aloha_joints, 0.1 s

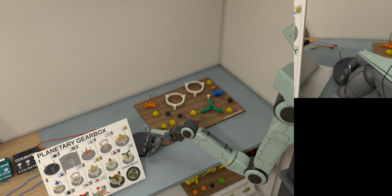R joints -45 4 115 7 -67 48, 437 461 41, -14 63 -76, 98 21 -1, 5, tips 19 39 149, 21 74 150, 8 52 89, -13 49 79. Torso joints 562. Base. Camera -620 694 1271, 75 -18 -64, -30 -95 -8
[-0.792, 0.077, 1.999, 0.115, -1.172, 0.829, 0.05, 0.019, 0.039, 0.149, 0.021, 0.074, 0.150, 0.008, 0.052, 0.089, -0.013, 0.049, 0.079, 0.562, 0.000, 0.000, 0.000]

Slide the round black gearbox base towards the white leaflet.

[-0.837, 0.020, 2.057, 0.081, -1.164, 0.862, 0.00, 0.019, 0.039, 0.149, 0.023, 0.060, 0.147, 0.008, 0.052, 0.090, -0.013, 0.049, 0.079, 0.562, 0.000, 0.000, 0.000]
